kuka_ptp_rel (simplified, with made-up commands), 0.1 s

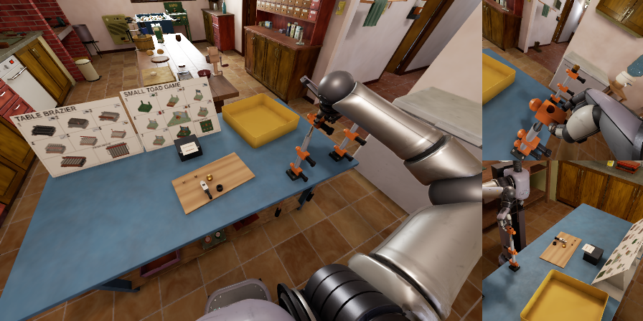R joints 131 74 67 102 -117 -97 108, 502 -401 335, 34 5 -94, 15 -99 0, 11, tips 12 23 104, 13 55 105, 5 38 52, -8 36 47. Torso joints 829. Base. Head -15 49. Camera 126 -23 659, 64 -17 -75, -26 -97 0

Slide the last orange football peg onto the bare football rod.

PTP_REL {A1 -0.63, A2 0.36, A3 -0.63, A4 0.57, A5 -0.51, A6 0.84, A7 0.81}
GRIP(0.0)
